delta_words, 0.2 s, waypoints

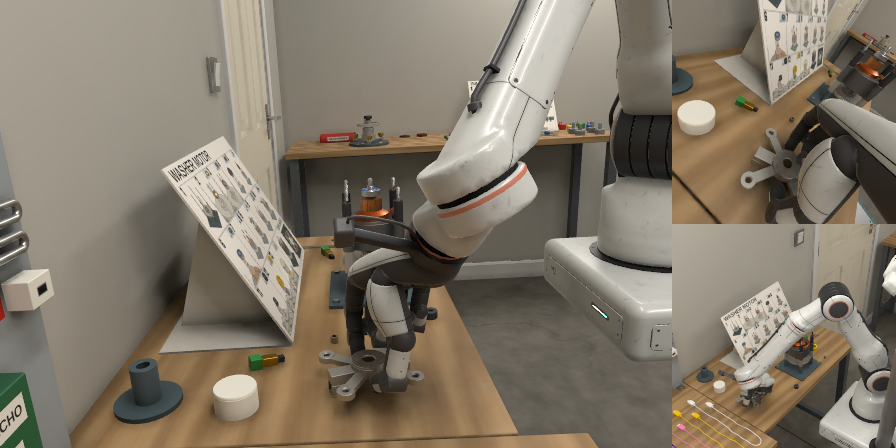R 19 345 567, -17 98 -5, -27 0 96, 33, tips 22 28 161, 22 104 162, 9 62 106, -14 57 94, -30 55 85. Base. Camera 1165, -2 27 96, 100 6 0

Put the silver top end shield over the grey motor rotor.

R right 0 close 14t503512493i502489494m500500500r500500499l500500500 B500500500
